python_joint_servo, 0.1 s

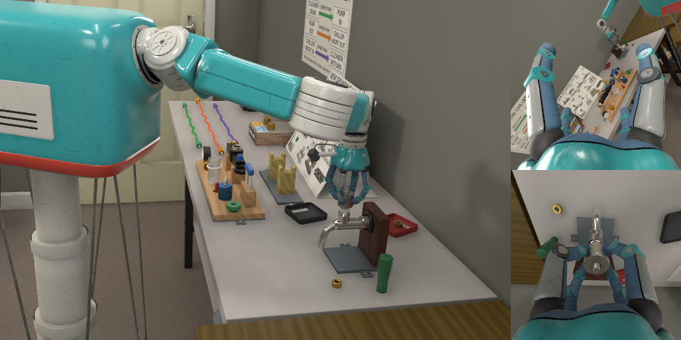R joints -44 76 29 110 -101 79 -165, 205 -610 1053, 1 0 -100, 97 -26 1, 28, tips 0 -19 123, 21 0 122, 0 22 123, -21 0 122. L joints 35 33 0 92 -57 90 -147, 438 186 1301, -18 -98 -7, -98 18 -4, 126, tips 0 73 123, 73 0 123, 0 -73 123, -73 0 123. Torso joints 641. Base. Camera -998 -710 1561, 90 24 -36, 27 -96 5
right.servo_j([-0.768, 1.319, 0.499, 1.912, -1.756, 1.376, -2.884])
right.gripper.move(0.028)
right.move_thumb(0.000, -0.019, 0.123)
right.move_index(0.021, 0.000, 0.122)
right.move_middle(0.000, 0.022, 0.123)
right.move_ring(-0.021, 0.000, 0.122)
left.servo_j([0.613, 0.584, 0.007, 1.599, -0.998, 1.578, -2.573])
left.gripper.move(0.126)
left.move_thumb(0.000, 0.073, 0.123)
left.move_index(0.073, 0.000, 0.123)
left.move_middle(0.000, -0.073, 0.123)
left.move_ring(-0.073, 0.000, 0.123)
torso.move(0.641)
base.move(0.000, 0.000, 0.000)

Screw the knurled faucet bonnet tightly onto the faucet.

right.servo_j([-0.745, 1.313, 0.444, 1.900, -1.779, 1.347, -2.873])
right.gripper.move(0.013)
right.move_thumb(0.000, 0.005, 0.108)
right.move_index(-0.011, 0.000, 0.101)
right.move_middle(0.000, -0.013, 0.100)
right.move_ring(0.010, 0.000, 0.102)
